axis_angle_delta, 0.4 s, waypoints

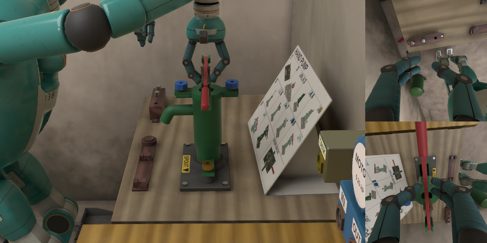R 583 -185 294, -4 -1 -100, -100 1 4, 18, tips 0 -18 146, 12 17 147, -12 17 146. L 380 263 250, 0 1 -100, -22 -97 -1, 22, tips 0 20 145, 12 -19 147, -12 -19 147. Base. Camera 614 -1381 757, -7 90 -44, 100 6 -4

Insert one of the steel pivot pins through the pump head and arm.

right position: -1.2 -0.5 2.3; gripper: 1.8; thumb: 0.0 -0.1 0.0; index: 0.0 0.0 0.0; middle: 0.0 0.0 -0.1
left position: 1.0 2.3 -5.2; rotation: 0.00 0.01 -1.00 11.2; gripper: 2.2; thumb: 0.0 0.0 0.1; index: 0.0 0.0 0.0; middle: 0.0 0.0 0.0
base: 0.0 0.0 0.0
